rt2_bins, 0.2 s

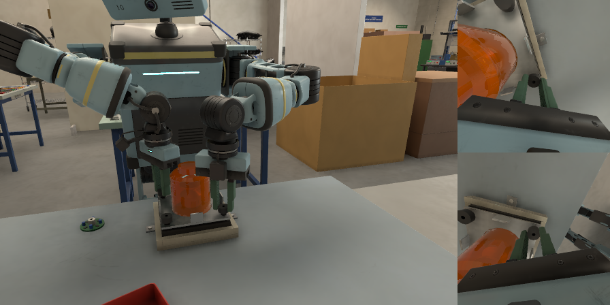R 398 -68 75, 0 0 -100, -89 -46 0, 24. L 527 58 75, 0 -1 -100, 52 85 -1, 23. Base. Camera 1128 -97 404, -91 26 -31, 28 96 -1

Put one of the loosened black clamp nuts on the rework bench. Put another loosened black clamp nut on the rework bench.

0 128 128 128 128 128 202 255 128 128 128 128 128 202 255 128 128 128
